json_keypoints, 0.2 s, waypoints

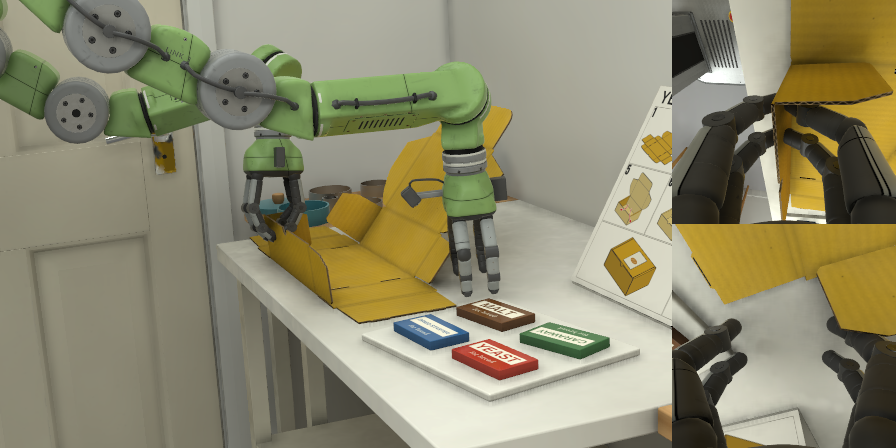R 659 -226 28, 6 1 -100, 32 95 2, 76, tips 18 -46 146, 18 47 147, -18 46 147, -18 -46 146. L 457 84 52, -12 -17 -98, 99 -3 -12, 0, tips 18 5 145, 18 -7 146, -18 -7 146, -18 5 144. Base. Camera 10 -1593 467, 30 92 -23, 94 -33 -7
{"right": {"points": [652.1, -226.4, 147.6, 643.8, -271.2, 26.6, 674.4, -180.0, 29.0], "thumb": [18.1, -45.7, 146.5], "index": [18.4, 46.5, 146.6], "middle": [-18.4, 46.1, 146.7], "ring": [-18.4, -45.7, 146.3]}, "left": {"points": [471.6, 104.8, 169.8, 467.1, 83.8, 51.3, 447.2, 84.5, 53.7], "thumb": [18.4, 5.1, 144.7], "index": [18.4, -7.1, 145.9], "middle": [-18.4, -6.7, 146.0], "ring": [-18.4, 5.4, 144.4]}, "base": [0.0, 0.0, 0.000]}

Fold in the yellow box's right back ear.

{"right": {"points": [637.9, -224.7, 148.1, 626.6, -271.5, 28.1, 644.4, -176.8, 28.1], "thumb": [18.1, -45.9, 146.5], "index": [18.4, 46.7, 146.5], "middle": [-18.4, 46.7, 146.6], "ring": [-18.4, -46.0, 146.3]}, "left": {"points": [470.6, 104.5, 161.2, 464.7, 83.7, 42.7, 444.7, 84.3, 45.3], "thumb": [18.4, -16.6, 131.8], "index": [18.4, 26.4, 122.9], "middle": [-18.4, 27.7, 123.6], "ring": [-18.4, -25.6, 123.9]}}
